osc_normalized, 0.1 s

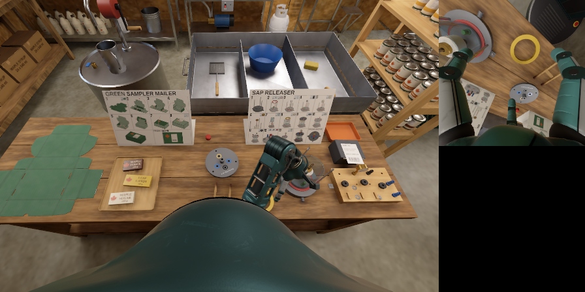R 375 -229 207, 0 -1 -100, -15 99 -1, 146, tips 0 -81 153, 70 41 153, -70 41 152. Base. Head 1 57. Camera 100 2 860, 54 1 -84, 3 -100 0

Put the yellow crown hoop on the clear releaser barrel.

[-0.029, 0.051, -0.073, 0.000, 0.004, 0.011, -0.97, 0.000, 0.000, 0.000, 0.000, 0.000, 0.000, 0.000, 0.000, 0.000, 0.000, 0.000, 0.000, 0.000, 0.000]
